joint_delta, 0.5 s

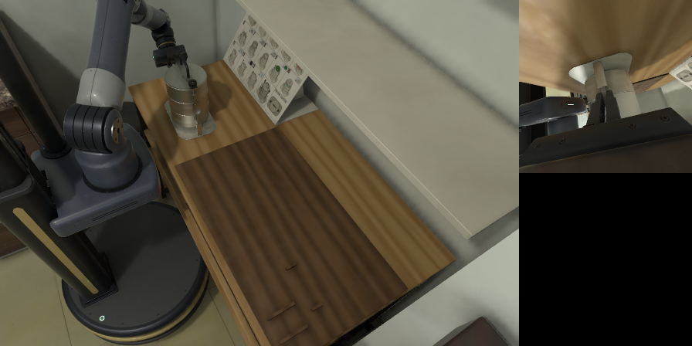R joints -54 65 63 -25 102 155, 377 278 75, -7 -81 -58, 100 -8 -1, 6. Torso joints 454. Base. Camera 67 -706 907, 35 48 -80, 86 -51 7

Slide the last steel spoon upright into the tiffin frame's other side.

R500497503500497501528
